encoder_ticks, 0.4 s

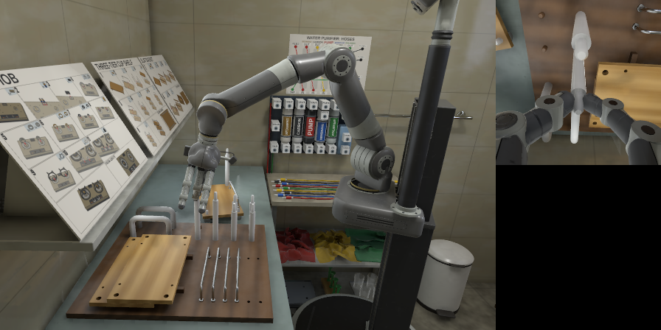R joints -46 27 -14 92 -11 60 -96, 577 352 190, 18 7 -98, -37 93 0, 6, tips 0 -16 176, 30 122 159, 0 14 178, -30 121 160. Torso joints 694. Camera 68 1226 647, 34 -88 -33, -93 -37 3
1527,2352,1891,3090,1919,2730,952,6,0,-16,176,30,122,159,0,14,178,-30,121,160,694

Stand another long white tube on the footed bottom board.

1549,2319,1892,3074,1902,2785,914,0,0,-7,172,30,110,168,0,-1,172,-30,109,170,694
